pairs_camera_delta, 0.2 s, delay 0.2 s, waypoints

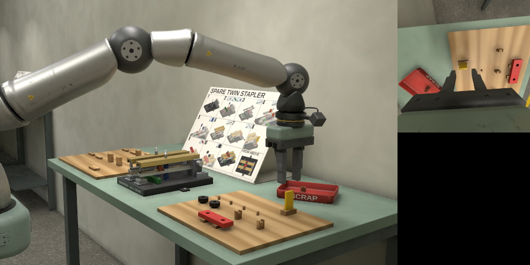R 210 103 1090, 0 99 15, -82 9 -57, 37. Base. Camera 373, 0 -99 -16

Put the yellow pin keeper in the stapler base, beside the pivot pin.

position x=+0 y=+3 z=+0 rotation rx=+0.0 ry=+0.3 rz=-0.1
